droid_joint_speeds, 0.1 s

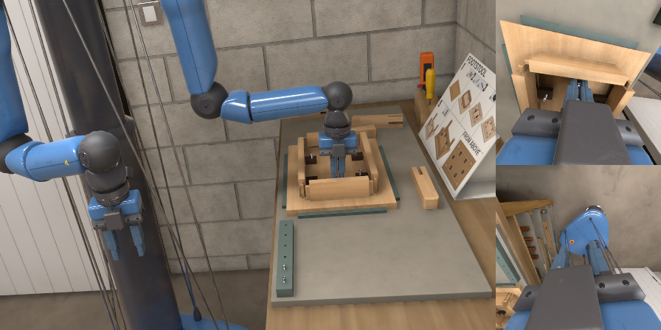R joints -20 -18 124 0 -106 50, 306 -133 167, 0 0 -100, -50 -87 0, 40. L joints 48 -3 96 0 -96 -88, 298 457 86, -3 -4 -100, -64 -76 5, 8. Torso joints 831. Base. Camera 1193 -375 753, -76 47 -44, 58 80 -13

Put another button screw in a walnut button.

[-0.02, 0.01, -0.01, 0.00, -0.01, 0.02, 0.58, 0.01, 0.02, -0.07, 0.00, 0.05, -0.01, 1.00, 0.000, 0.000, 0.000, 0.00]
